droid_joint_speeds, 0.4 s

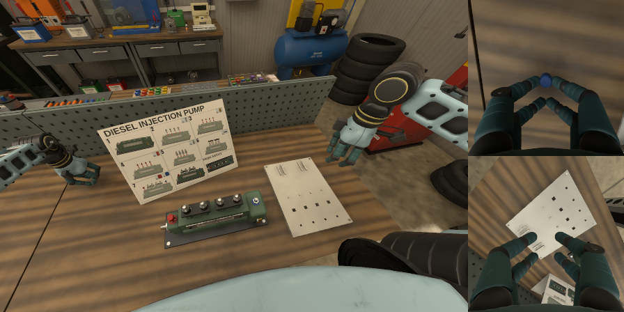R joints 106 96 -94 126 96 -101 -111, 345 -382 227, 0 0 -100, -79 61 0, 26, tips 19 -21 131, 19 21 131, -19 21 131, -19 -21 131. L joints 80 47 -104 41 -78 67 -90, 573 485 32, 7 1 -100, 12 -99 0, 14, tips 19 15 130, 19 -16 131, -19 -7 128, -19 7 128. Torso joints 783. Base. Head -13 52. Camera 128 -17 596, 60 -14 -79, -22 -98 0

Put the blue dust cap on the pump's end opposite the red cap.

[0.00, 0.00, 0.00, 0.00, 0.00, 0.00, 0.00, 0.77, 0.000, 0.000, 0.000, 0.000, 0.000, 0.000, 0.000, 0.000, 0.000, 0.000, 0.000, 0.000, 0.44, 0.63, -0.06, 1.27, -0.33, 0.23, 0.74, 1.00, 0.000, 0.000, 0.000, 0.000, 0.000, 0.000, 0.000, 0.000, 0.000, 0.000, 0.000, 0.000, 0.000, 0.000, 0.000, 0.000, 0.00, 0.00]
